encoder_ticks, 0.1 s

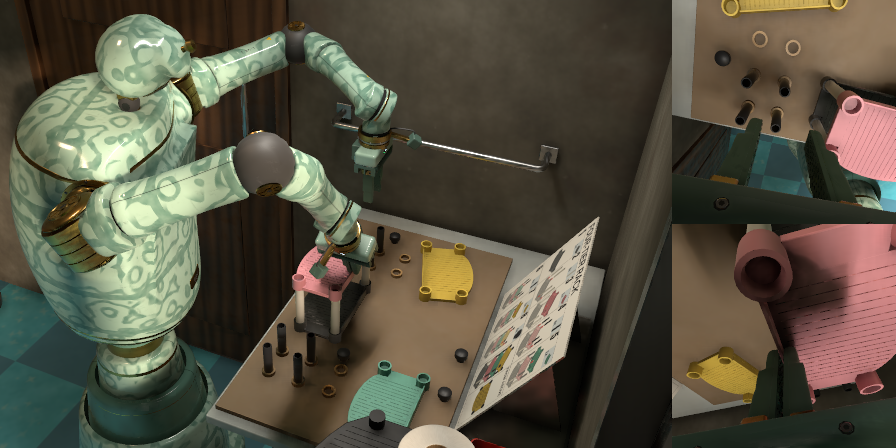R joints 127 -2 -142 98 138 -16 173, 474 54 150, 13 42 -90, -95 30 0, 2. L joints 112 45 -105 101 128 -99 68, 497 227 225, 1 0 -100, -28 -96 0, 40. Torso joints 317. Base. Camera 552 -1130 1114, -8 81 -59, 99 11 2
3490,2020,428,3164,3615,1868,4019,2,3318,2562,848,3200,3508,925,2821,40,317,0,0,2048

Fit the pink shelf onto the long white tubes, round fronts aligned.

3484,2016,421,3163,3610,1879,4019,0,3318,2563,848,3200,3508,925,2821,40,317,0,0,2048
